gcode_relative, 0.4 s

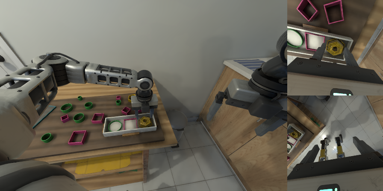R 377 -129 1039, 0 0 -100, 0 -100 0, 110. L 421 163 871, 0 0 -100, 51 -86 0, 58. Base. Camera 117 33 1292, 69 30 -66, 40 -92 0

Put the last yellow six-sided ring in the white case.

T2 G91 G1 X63.2 Y64.9 Z3.9 A-0.1 B-0.1 C-5.7 S72.4
